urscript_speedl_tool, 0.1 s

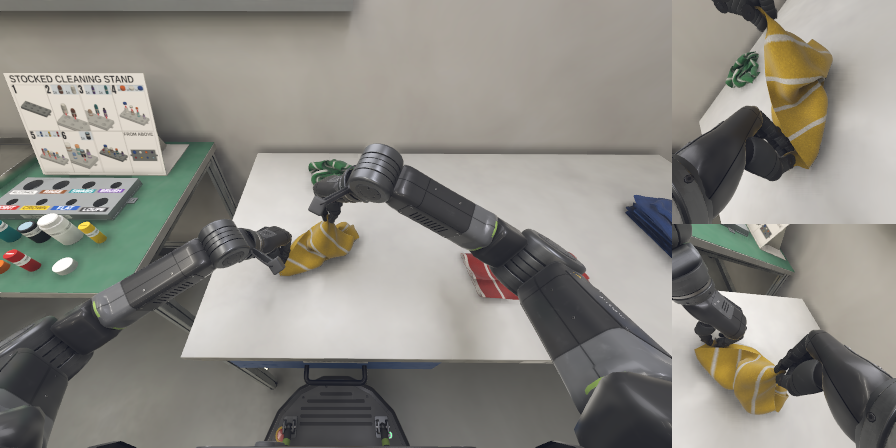R -18 428 387, -3 100 4, -61 -5 79, 0, tips 12 38 124, 21 50 126, 4 46 110, -12 50 118, -26 53 107. L -142 559 351, 1 100 2, -49 2 -87, 1, tips 15 -29 123, 21 -45 124, 4 -46 124, -12 -47 121, -28 -49 109. Base. Head 0 47. Camera 1374, 0 76 65, 100 0 0

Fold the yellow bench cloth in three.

speedl(in_tool([0.000, 0.000, 0.000, 0.00, 0.00, 0.00]), a=5) # right
rq_move(255) # right
set_thumb([0.000, 0.000, 0.000]) # right
set_index([0.000, 0.000, 0.000]) # right
set_middle([0.000, 0.000, 0.000]) # right
set_ring([0.000, 0.000, 0.000]) # right
set_little([0.000, 0.000, 0.000]) # right
speedl(in_tool([0.000, 0.000, 0.000, 0.00, 0.00, 0.00]), a=5) # left
rq_move(255) # left
set_thumb([-0.001, -0.010, -0.006]) # left
set_index([0.000, 0.000, 0.000]) # left
set_middle([0.000, 0.000, 0.000]) # left
set_ring([0.000, 0.000, 0.000]) # left
set_little([0.000, 0.000, 0.000]) # left
set_base([0.000, 0.000, 0.00])
set_head([0.00, 0.00])
